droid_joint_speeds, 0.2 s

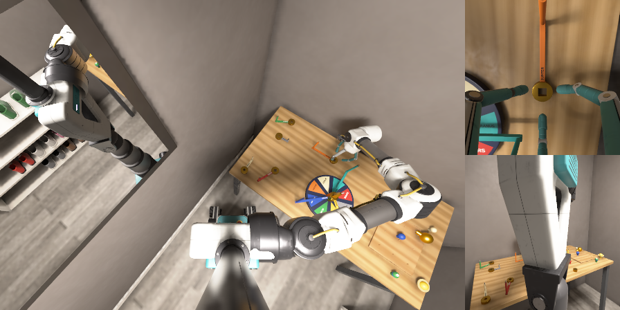R joints 91 77 -121 87 92 -59 74, 457 -626 823, 0 0 -100, 42 -91 0, 56, tips 0 -35 199, 30 17 199, -30 17 199. Torso joints 424. Base. Camera 39 -12 1923, 36 1 -93, 1 -100 -1

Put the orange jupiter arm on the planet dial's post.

[-0.31, -0.19, -0.03, -0.26, 0.11, 0.33, -0.09, 0.68, 0.000, 0.000, 0.000, 0.000, 0.000, 0.000, 0.000, 0.000, 0.000, 0.000, 0.000, 0.000, 0.00]
